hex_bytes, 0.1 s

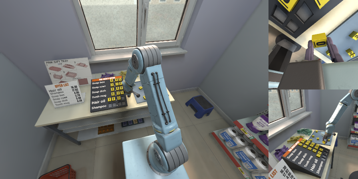R -51 641 526, -4 98 19, 26 -17 95, 32. Camera 732, 0 73 69, 100 0 0

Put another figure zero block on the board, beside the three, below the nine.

87A7C17FA7D081670CFAC
